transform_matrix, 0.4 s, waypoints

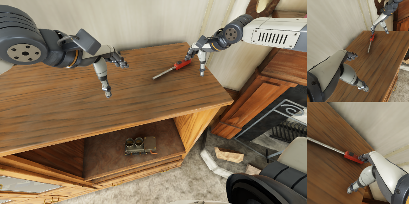R 532 -315 38, 2 0 -100, 99 15 2, 96, tips 15 -12 123, 21 106 124, 4 107 125, -13 107 122, -28 104 102. L 424 15 130, -1 -24 -97, -85 51 -12, 96, tips 15 12 123, 21 -106 124, 4 -106 125, -12 -107 122, -28 -104 102. Camera 111 -18 396, 59 -15 -79, -25 -97 0
right matrix: -0.145 0.989 0.024 0.532 0.989 0.145 0.004 -0.315 0.000 0.024 -1.000 0.038; gripper: 0.096; thumb: 0.015 -0.012 0.123; index: 0.021 0.106 0.124; middle: 0.004 0.107 0.125; ring: -0.013 0.107 0.122; little: -0.028 0.104 0.102
left matrix: -0.520 -0.854 -0.010 0.424 -0.829 0.507 -0.238 0.015 0.208 -0.116 -0.971 0.130; gripper: 0.096; thumb: 0.015 0.012 0.123; index: 0.021 -0.106 0.124; middle: 0.004 -0.106 0.125; ring: -0.012 -0.107 0.122; little: -0.028 -0.104 0.102

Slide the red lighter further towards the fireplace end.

right matrix: -0.141 0.990 0.003 0.530 0.990 0.141 0.000 -0.317 -0.001 0.003 -1.000 0.045; middle: 0.003 0.102 0.126
left matrix: -0.520 -0.854 -0.010 0.425 -0.829 0.507 -0.237 0.014 0.208 -0.115 -0.971 0.130; ring: -0.013 -0.107 0.122
